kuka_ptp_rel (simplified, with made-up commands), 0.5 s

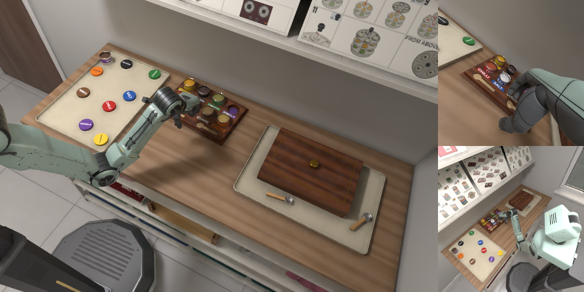R joints 38 23 112 20 -102 -24, 568 -269 114, 0 -1 -100, 100 -6 0, 60, tips 19 16 149, 31 95 150, 8 96 150, -13 48 79. Torso joints 645. Base. Camera -111 -641 1075, 53 17 -83, 38 -92 5

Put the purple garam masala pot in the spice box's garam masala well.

PTP_REL {A1 -14.99, A2 -1.55, A3 1.71, A4 -7.73, A5 2.35, A6 8.87}
GRIP(60.5)
